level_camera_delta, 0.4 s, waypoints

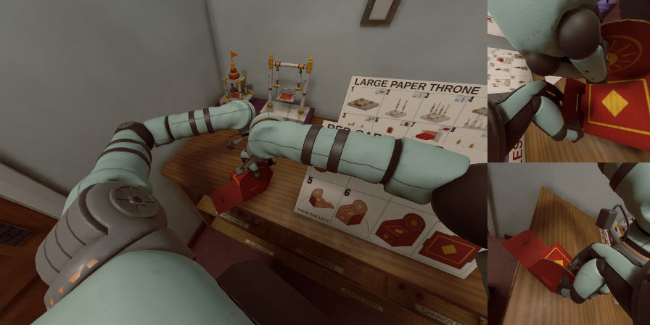R -15 426 301, 9 98 -18, -47 20 86, 0, tips 15 27 90, 17 37 87, 5 38 53. L 14 480 383, -20 98 7, -93 -21 29, 18, tips 14 -18 90, 14 -61 92, 5 -36 63. Base. Head 39 44. Camera 558, -7 77 63, 100 10 0

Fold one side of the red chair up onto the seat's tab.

R502508500500500500500t501514493i502490495m500500500 L480495491499500500499t500500500i500501499m500500500 B500500500
